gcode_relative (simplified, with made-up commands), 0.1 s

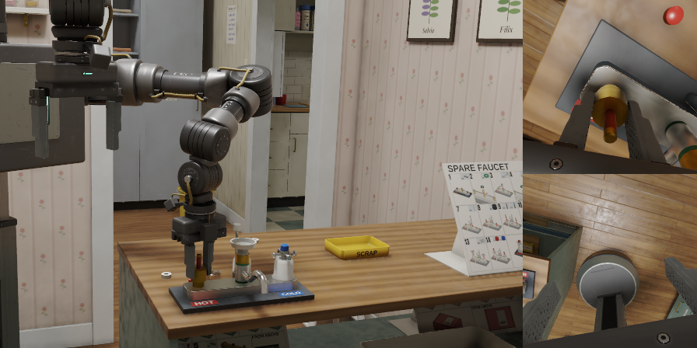R 600 -157 396, 0 0 -100, 0 -100 0, 110. L 454 237 70, 0 0 -100, 17 99 0, 32. Base. Camera 1433 -717 550, -64 75 -19, 76 65 4

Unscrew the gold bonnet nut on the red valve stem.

T2 G91 G1 X0.4 Y-0.3 Z0.1 A0.0 B0.0 C11.5 S23.3
